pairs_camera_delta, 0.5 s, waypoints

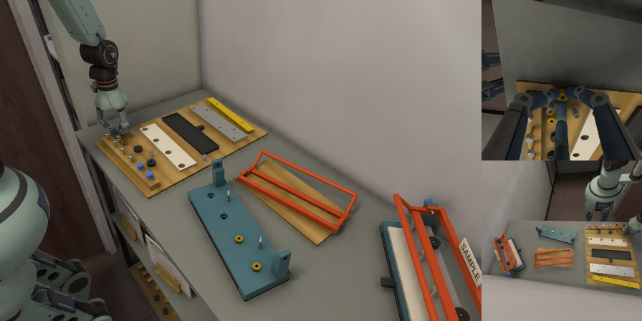R -391 -99 1039, -2 78 63, 94 -19 27, 12, tips 0 -12 146, 12 7 146, -13 7 146. Base. Camera 614, 3 -78 -63

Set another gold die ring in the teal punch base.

position x=+22 y=-32 z=-53 rotation rx=+0.0 ry=+2.0 rz=+1.5 grip=-12 thumb thumb_x=+0 thumb_y=+9 thumb_z=-4 index index_x=-12 index_y=-7 index_z=-6 middle middle_x=+11 middle_y=-6 middle_z=-6 | base forward=+0 left=+0 turn_left=+0.0
